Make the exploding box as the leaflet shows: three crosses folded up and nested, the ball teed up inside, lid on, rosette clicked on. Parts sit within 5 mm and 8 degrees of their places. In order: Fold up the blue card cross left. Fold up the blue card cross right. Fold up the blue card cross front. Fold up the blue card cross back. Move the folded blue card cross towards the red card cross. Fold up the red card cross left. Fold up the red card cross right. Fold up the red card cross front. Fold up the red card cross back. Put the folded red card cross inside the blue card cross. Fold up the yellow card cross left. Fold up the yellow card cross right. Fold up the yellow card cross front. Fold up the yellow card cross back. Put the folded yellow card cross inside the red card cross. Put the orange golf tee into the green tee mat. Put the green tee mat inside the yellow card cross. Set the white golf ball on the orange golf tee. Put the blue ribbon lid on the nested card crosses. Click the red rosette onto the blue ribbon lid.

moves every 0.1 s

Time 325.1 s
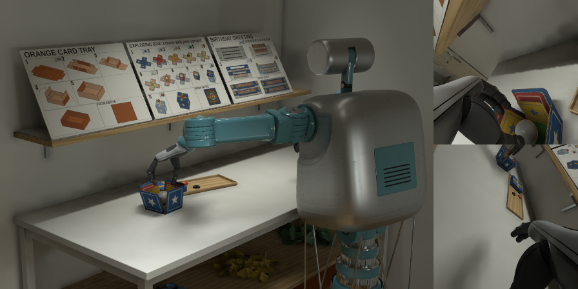C513 R598653866503598518401505486096t515473614i521621615m504621615e673650865 L456658779490599498597511521048t515485624i521421626m504422625e489602712

L500487500
hold
hold
hold
L499500500500497500500t501505500i500495500m500495500
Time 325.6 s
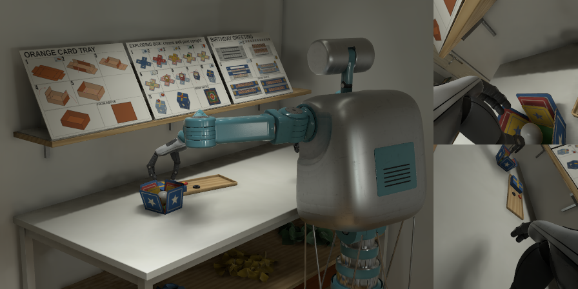C513 R598653866503598518401505486096t515473614i521621615m504621615e673650865 L456654779490599498597511521048t515485624i521421626m504421625e489601712

L499501499501494499500t501511500i500489500m500489500
L499501500501493499500t500515500i500485500m500485500
L500501500500493499500t500518500i500484500m500483500e496495508
L499501499500492499500t500518498i500486499m500483500
L499501499501492499500t500517495i500483495m500482497
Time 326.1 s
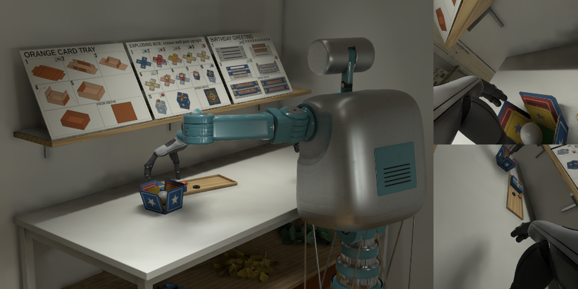C513 R598653866503598518401505486096t515473614i521621615m504621615e673650865 L456655779492600498594508534095t515509624i522399625m504398625e488600715

L500502499500493499500t500517493i500483492m500482493
L500501499500493499500t500517491i500482489m500485491
L499501500501493499500t501517489i500483488m500485489
L499501500501493499500t500511491m500489491
L499501499500492499500t500505495m500493495
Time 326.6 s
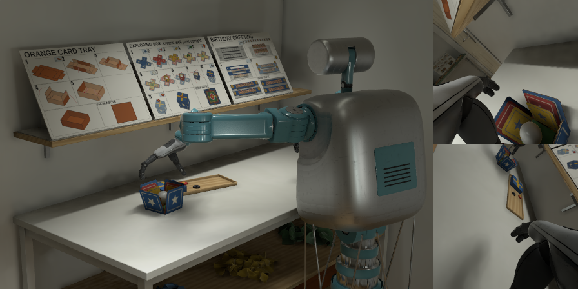C513 R598653866503598518401505486096t515473614i521621615m504621615e674650865 L455655778494600498588506547096t516532610i522374611m504374612e486599719

L499501499500492500500t499502497
L499502500500493499500
L500502500501493499500
L500502499501493499500
L499501499500493499500
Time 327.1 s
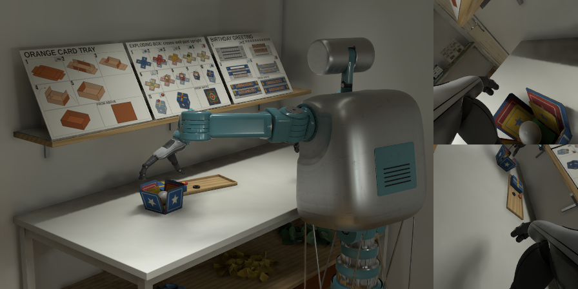C513 R598653866503598518401505486096t515473614i521621615m504621615e674650865 L455656778496600498581505559096t515534609i522373610m504373611e485599722

L499501499500493499500
L499502499501492499500e498496507
L500502499501492499500
L499501500501493500500
L500502499500493499500
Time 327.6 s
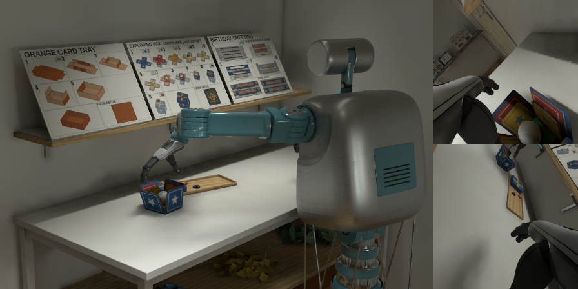C513 R598653866503598518401505486096t515473614i521621615m504621615e673650865 L455657778497600499573503569096t515534609i522373610m504373611e485597725

L500503499500493499500
L499503499501493499500
L499503499501493499500
L500503499501493499500
L500503499501493500500
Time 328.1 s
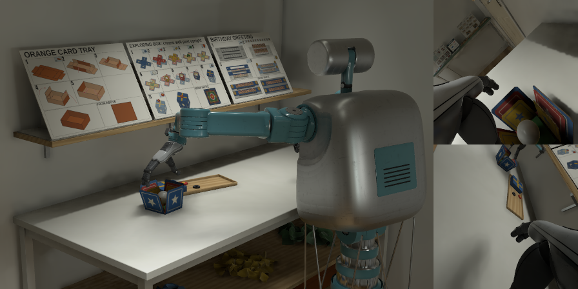C513 R598653866503598518401505486096t515473614i521621615m504621615e673650865 L455659777500600500562500579096t515534609i522373610m504373611e484598727

L500502499500495500500
hold
hold
L500506500
L500512501
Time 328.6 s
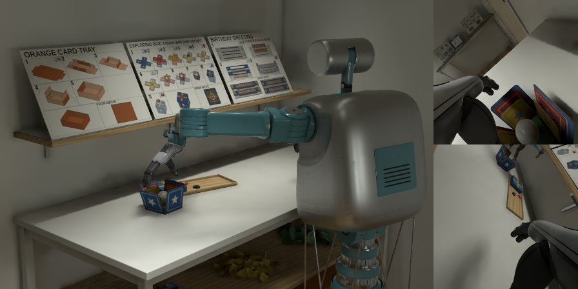C513 R598653866503598518401505486096t515473614i521621615m504621615e673650865 L455661777500600500559500580096t515534609i522373610m504373611e484598728

L499515501
L499515501501501500500
L500513500
L501509500500500499500
hold
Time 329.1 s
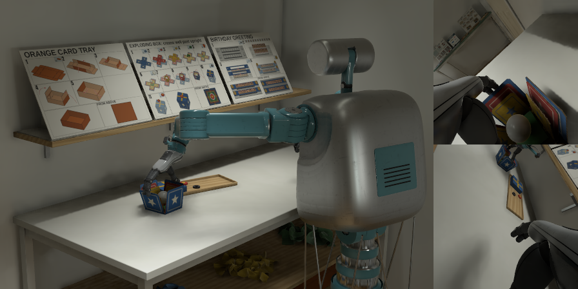C513 R598653866503598518401505486096t515473614i521621615m504621615e673650865 L455667777501600500560499580096t515535608i522373610m504373611e484600729

L500503499t500499501
hold
Lt501498502
Lt500499501i500503502m500502502
L500501500i500508507m500508507
L500500500i500512509m500512509
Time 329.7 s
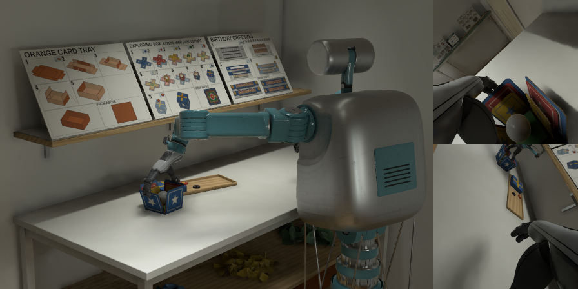C513 R598653866503598518401505486096t515473614i521621615m504621615e673650865 L455667777501600501560499580096t515535608i522376612m504375614e484600729

L501499501i500512509m500512509
Lt500497503i500500499m500499499
L501500501t500494504i500499498m500496496
L501499501t500494504m500496496
L501499502t500493505i499502501m500501500
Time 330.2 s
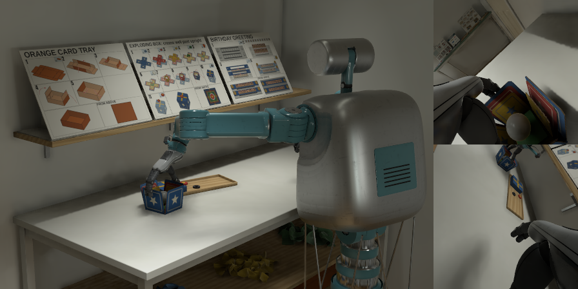C513 R598653866503598518401505486096t515473614i521621615m504621615e673650865 L455667778501600500560499580096t515532611i522383617m504381617e484600729

L501499502
hold
L501499501t500498501i500501501m500501501
Lt500497501i500503501m500502501
Lt500499500i500499500m500501501
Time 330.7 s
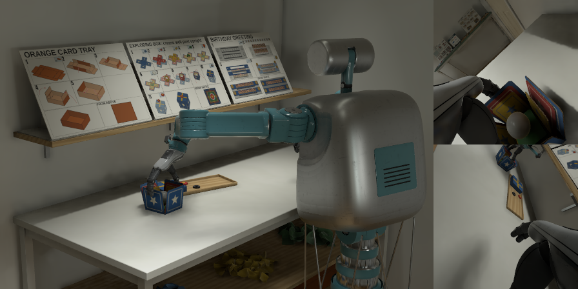C513 R598653866503598518401505486096t515473614i521621615m504621615e673650865 L456666778501600500560500580096t515525615i521385618m504382618e484599730

Lt500496503i500502502m500504503
Lt500496503
Li500504503m500504503
Lt500497502i500504503m500504503
Lt500497502i501503502
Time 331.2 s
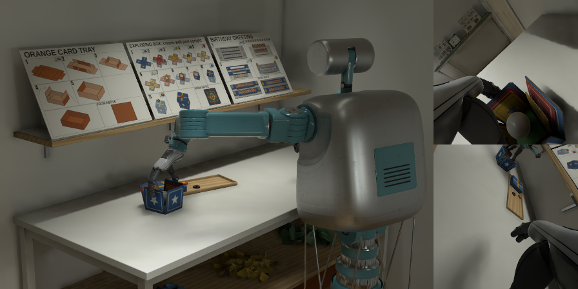C513 R598653866503598518401505486096t515473614i521621615m504621615e673650865 L456666778501600500560500580096t515520619i521388621m504388622e484599730

hold
hold
Lt500495501i500503500m500502500
Lt500493502i499505501m500503500
Lt500497501i500502500m500501500
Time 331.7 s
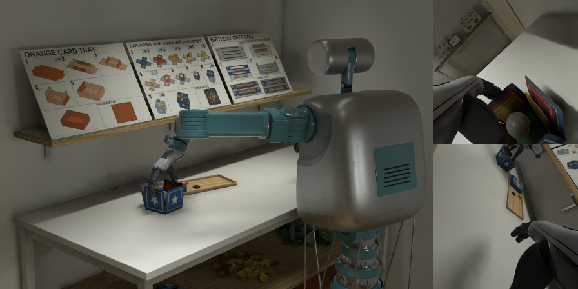C513 R598653866503598518401505486096t515473614i521621615m504621615e673650865 L456666778501600500560500580096t515514621i521393623m504391623e484599730

Lt500497501i500501501m500501501
Lt500495501i500503501m500502500
L500500500500500501500t500496501i500502501m500502500
Lt500499500i499500500m501500500
Lt500502500i500498499m500498500
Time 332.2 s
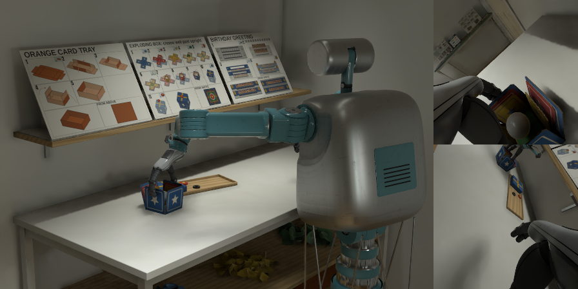C513 R598653866503598518401505486096t515473614i521621615m504621615e673650865 L456666778500600500560500580096t515509623i521395624m504393624e484599730

Lt500503500i500497499
Lt500498502i500506503m500503502
Lt500503500i500498500m500501501
Lt500498501i500503501m500504501
Lt500497501i500503501m500504500
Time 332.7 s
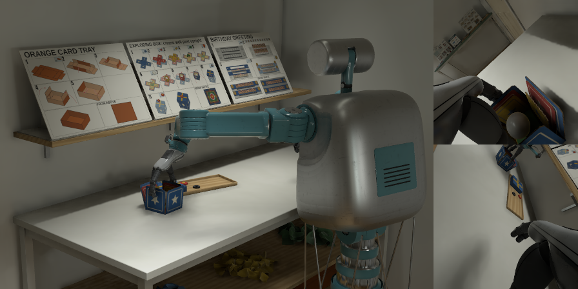C513 R598653866503598518401505486096t515473614i521621615m504621615e673650865 L456666778500600500560500580096t515512623i521396625m504394625e484599730

Lm500505500
Lt500497501i500501500m500502500
Lt500493502i500504501m500503501
Lt500489502i500507501m500504501
L501500501t500491502
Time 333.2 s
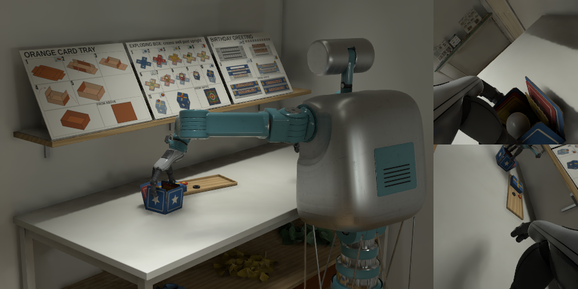C513 R598653866503598518401505486096t515473614i521621615m504621615e673650865 L456666778500600500560500580089t515505625i520404627m504399625e484599730

hold
Lm500501500
L500500501t500501500i500495499
hold
Li501494499
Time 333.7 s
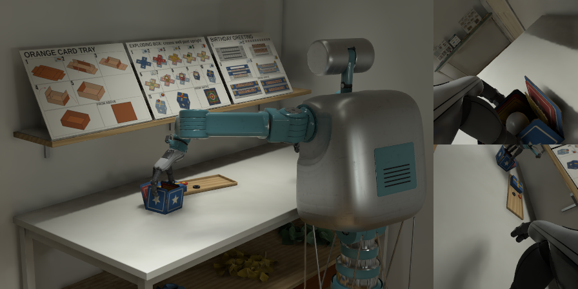C513 R598653866503598518401505486096t515473614i521621615m504621615e673650865 L456666779500600500560500580079t515499626i520409628m504402626e483599730

hold
Li500497499
hold
hold
Lt500502500i500498500m500499500
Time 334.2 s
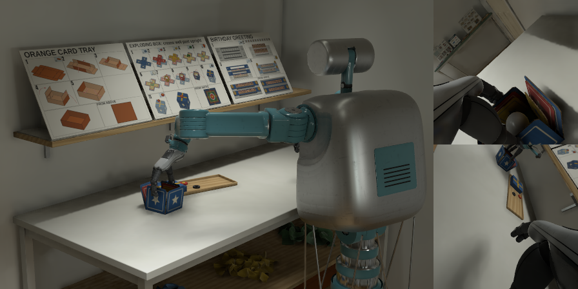C513 R598653866503598518401505486096t515473614i521621615m504621615e673650865 L456666779500600500560500580081t515500626i521405627m504402626e483599730

Lt500503499i500497499
Lt500505499i500497499m500497499
Lt500511496i500490496m500491497
Lt500518493i500484493m500485495
Lt500518492i500484492m500485494
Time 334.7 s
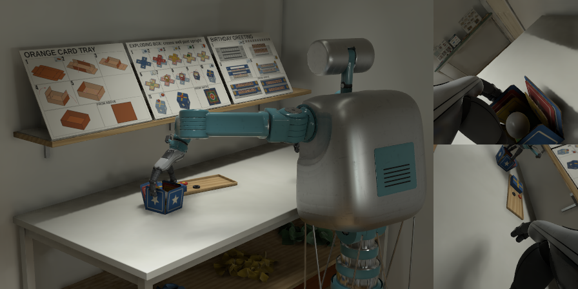C513 R598653866503598518401505486096t515473614i521621615m504621615e673650865 L456666779500600500560500580096t515511623i521394623m504393623e483599730

Lt500512494m500490496
hold
hold
hold
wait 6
L500496500t499506496i500494496m500494495
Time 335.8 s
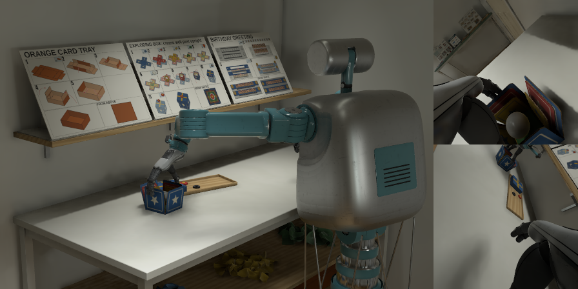C513 R598653866503598518401505486096t515473614i521621615m504621615e673650865 L456666779500600500560500580096t515523617i521384617m504383619e483599730

L500492500i500493495m500493495
L500488500t499506496
L500486500t501502499
L497487502
L495490503500503500500t501500500
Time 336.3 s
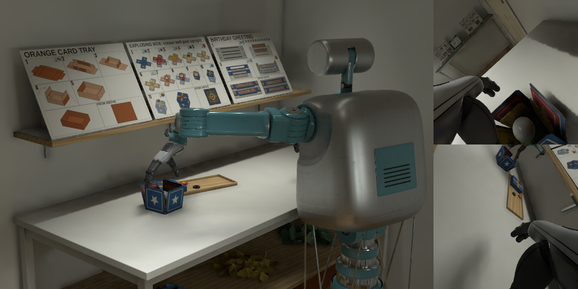C513 R598653866503598518401505486096t515473614i521621615m504621615e673650865 L455660779500600500560500580096t515529613i521377613m504376614e484598730

L496495502500521500500
L498499501500541500500
L500500500500551500500
L500500500500553500500
L500500500500553500500
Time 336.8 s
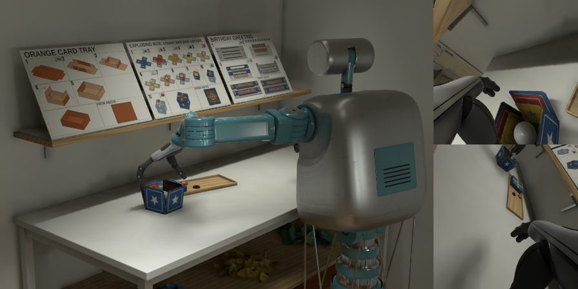C513 R598653866503598518401505486096t515473614i521621615m504621615e673650865 L454659780500600499599500512096t515529613i521377613m504376614e488601713

L500500500501552500500
L501500499501552500500e525513461
L500500499501549500500
L499499500501531500500
L499499500501511500500
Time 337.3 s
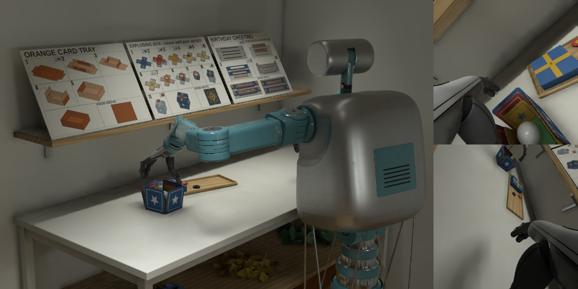C513 R598653866503598518401505486096t515473614i521621615m504621615e673651865 L454658780500600499581500441096t515529613i521377613m504376614e498606696

hold
hold
L500509499
L501518499
L501519499
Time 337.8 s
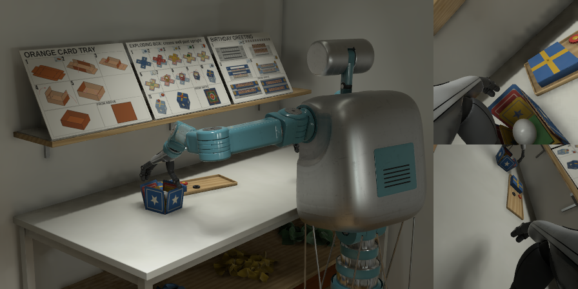C513 R598653866503598518401505486096t515473614i521621615m504621615e673651865 L455663779500600500580500440096t515529613i521377613m504376614e498606696

L501514499
L501508500
L500503500
hold
L500500500
Lt500498501i500502502m500503502
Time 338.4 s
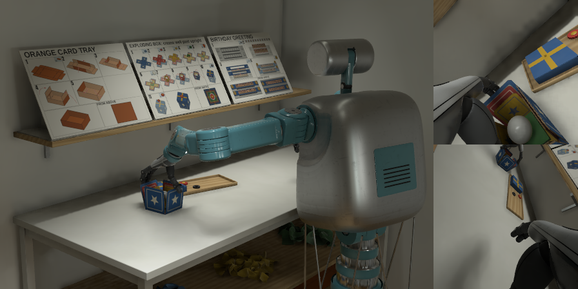C513 R598653866503598518401505486096t515473614i521621615m504621615e673651865 L455666779500600500580500440096t515529613i521377613m504376614e498606696

Lt500493504i500508506m500509506
Lt500489507i500512508m500512508
Li500513508m500512508
Lt500497503i500512507m500512506
Lt500509494i500511505m500511503
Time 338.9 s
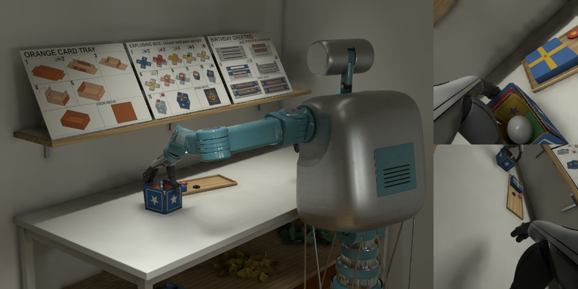C513 R598653866503598518401505486096t515473614i521621615m504621615e673651865 L455666779500600500580500440096t515519620i521391622m504391624e498606696

Lt500503497i500502500m500501500
L501500500t500491503i500508503m500506501
Lt500496503i500502501m500502501
Lt500500501m500503500
Lt500497502
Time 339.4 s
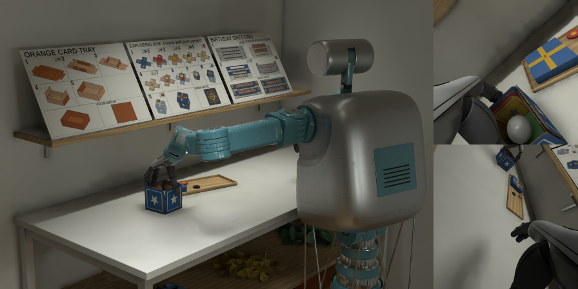C513 R598653866503598518401505486096t515473614i521621615m504621615e673651865 L455666779500600500580500440096t515520619i521400626m504399626e498606696

Lt500494503
Lt500495502
Lt500494502
Lt500493502
hold
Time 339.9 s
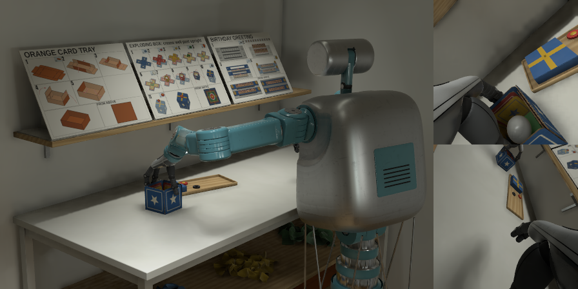C513 R598653866503598518401505486096t515473614i521621615m504621615e673651865 L455666779500600500580500440096t515512623i521400626m504399625e498606696

Lt500493502i500498499m500501500
Lt500491502i500501500m500502500
Lt500492502m500504500
L500500499t500495501
L501500499t500499500i501496499
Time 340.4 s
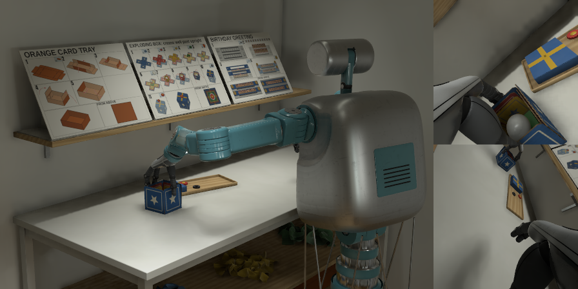C513 R598653866503598518401505486096t515473614i521621615m504621615e673651865 L455666779500600500580500440085t515503625i520404627m504402625e498606696

L502500499t500501500
Re500500499 L502500498e502504498
Lt500502500i500497499m500497500
L501500499t500502500
Lt500501500m500500501
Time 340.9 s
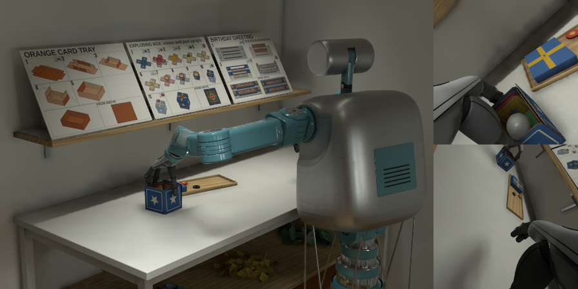C513 R598653866503598518401505486096t515473614i521621615m504621615e673651865 L456666779500600500580500440089t515505625i521402627m504401625e499607695

Lt500499500m500502500
Lt500497500i500498499
Lt500495501i500499500m500502500
Lt500498500
Li500497499
Lt500501499m500499500
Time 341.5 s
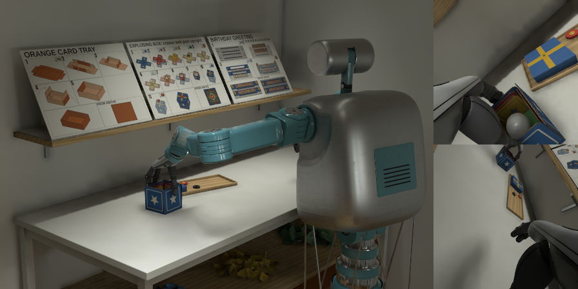C513 R598653866503598518401505486096t515473614i521621615m504621615e673651865 L456666778500600500580500440084t515502625i521401626m504403625e499607695

Lt500504500m500496500
hold
Lt500503500
hold
Lt500495500i500501500m500504500
Lt500490501i500504501m500506500
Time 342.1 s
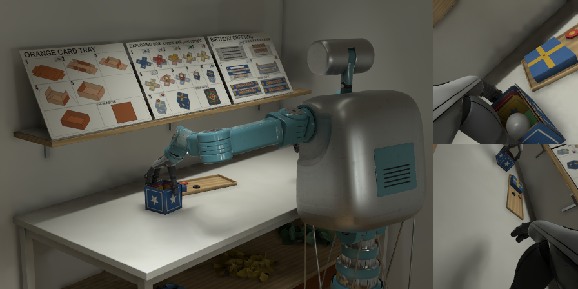C513 R598653866503598518401505486096t515473614i521621615m504621615e673651865 L456666778500600500580500440091t515506625i521400626m504400625e499607695

Lt500488501i500506501m500506500
hold
Lt500494500i500504500m500503500
hold
Lm500503500
L501499500t500496500i500501500
Lt500498500m500502500
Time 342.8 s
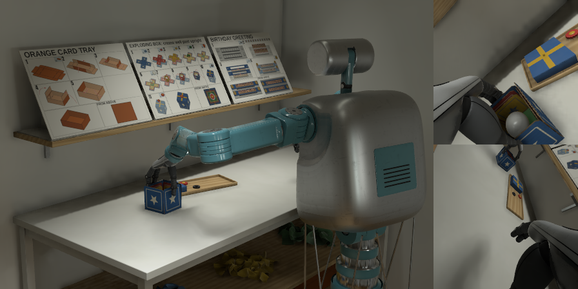C513 R598653866503598518401505486096t515473614i521621615m504621615e673651865 L456666779500600500580500440077t515497625i521405626m504405625e499607695

Lt500499500i500499500
Lt500499500i500501500m500501500
Lt500500501i500500501m500499500
Lt500501500i500499500m500498500
Lt500502500i500498500m500498500
